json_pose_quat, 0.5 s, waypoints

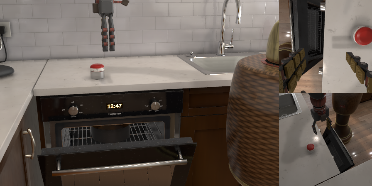R 736 -23 1077, -1 1 -100, 77 -64 -1, 90. Camera -116 948 1274, 56 -78 -29, -81 -58 0
{"arm": {"position": [0.736, -0.023, 1.077], "rotation": [0.005, -0.906, -0.424, 0.004], "gripper": 0.090}}

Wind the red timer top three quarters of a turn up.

{"arm": {"position": [0.820, -0.069, 1.040], "rotation": [0.001, -0.699, -0.715, 0.000]}}
